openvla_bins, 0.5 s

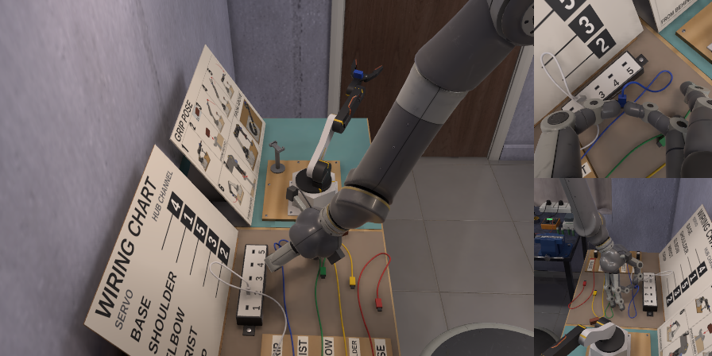R 32 171 1051, -50 50 70, 68 -28 68, 4, tips 0 -16 159, 30 95 176, 0 11 162, -30 96 175. Camera 888, -5 -75 -66

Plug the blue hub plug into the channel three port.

139 137 120 87 185 127 0 128 128 128 128 128 128 128 128 128 128 128 128
